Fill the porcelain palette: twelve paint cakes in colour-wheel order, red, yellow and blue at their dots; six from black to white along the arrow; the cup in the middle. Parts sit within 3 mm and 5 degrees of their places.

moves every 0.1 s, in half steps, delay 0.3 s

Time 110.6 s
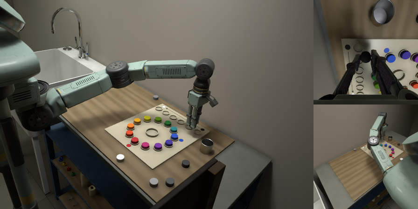C531 R559649473499600499430498428028e471610491

hold
hold
R502514498
R502528498
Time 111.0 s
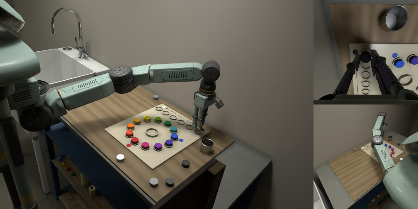C531 R564651474500600500430500429028e476612483

R500530498
R500524500
R500516500
R500512500
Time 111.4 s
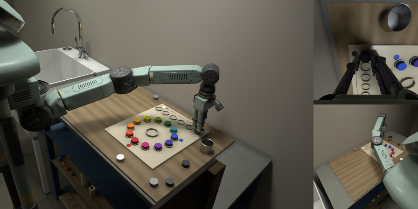C531 R564655474500600500430500429028e476613484

hold
hold
R500502500500500500510
hold
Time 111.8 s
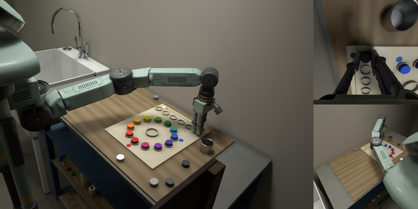C531 R564658474500600500430500429028e476615486

hold
hold
hold
hold
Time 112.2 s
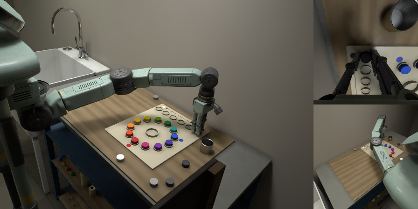C531 R564658474500600500430500429036e476615486

R500478498
R497456493
R487450466
R480458439500500500504
R473474424
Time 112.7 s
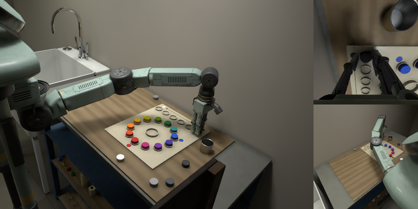C531 R564657474500600500430500428039e476614485

R470488414
R469496412
R468500408
R469502412
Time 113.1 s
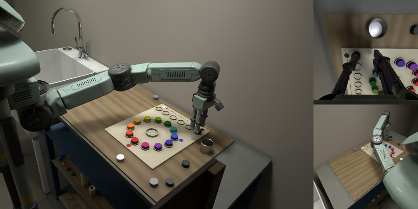C531 R560648462500600500430500429043e475609485

R467504411
R467514413
R471524420
R478528435
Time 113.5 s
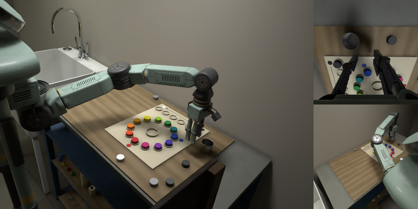C531 R553648443501600500430501429043e475608484

R486524458
R494514479
hold
R500500500
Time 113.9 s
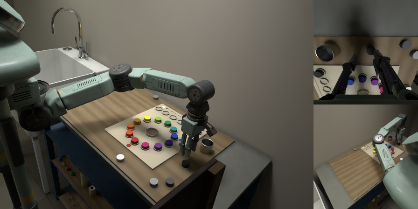C531 R547652426500600500430501429043e477609481

hold
hold
hold
R500516498
R499532496
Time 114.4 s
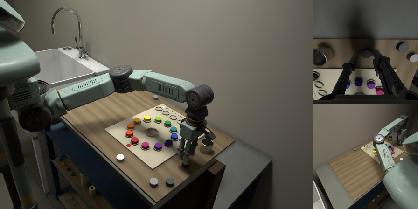C531 R546654423500600500430500429043e477610480

R500532498
R498522500500500500480
R498514500
R500510500
